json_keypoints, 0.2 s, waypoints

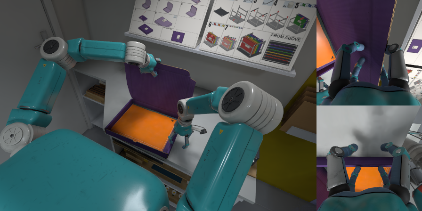R 443 -143 53, 0 1 -100, -76 65 1, 70, tips 0 -42 123, 42 0 123, 0 42 123, -41 0 123. L 588 94 297, 77 6 -63, 39 74 55, 38, tips 0 26 123, 25 0 123, 0 -25 123, -25 0 123. Base. Camera -29 -230 678, 68 31 -67, 46 -89 6
{"right": {"points": [443.2, -144.6, 173.5, 477.3, -172.7, 53.1, 408.8, -113.9, 53.8], "thumb": [0.0, -41.7, 123.1], "index": [41.7, 0.0, 123.4], "middle": [0.0, 41.9, 122.7], "ring": [-41.3, 0.0, 122.7]}, "left": {"points": [495.7, 86.3, 373.3, 599.5, 115.3, 313.1, 577.0, 72.9, 281.4], "thumb": [0.0, 26.2, 123.5], "index": [24.8, 0.0, 123.0], "middle": [0.0, -24.7, 122.7], "ring": [-24.9, 0.0, 123.0]}, "base": [0.0, 0.0, 0.000]}

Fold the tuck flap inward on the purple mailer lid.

{"right": {"points": [443.6, -143.9, 168.2, 477.3, -173.2, 48.1, 409.1, -114.5, 48.4], "thumb": [0.0, -41.6, 123.1], "index": [41.6, 0.0, 123.5], "middle": [0.0, 41.4, 123.4]}, "left": {"points": [500.0, 86.8, 345.7, 614.6, 116.1, 310.9, 600.2, 75.0, 274.9], "thumb": [0.0, 24.4, 123.4], "index": [24.9, 0.0, 123.2], "middle": [0.0, -24.6, 123.1], "ring": [-24.8, 0.0, 123.0]}, "base": [0.1, 0.0, 0.000]}
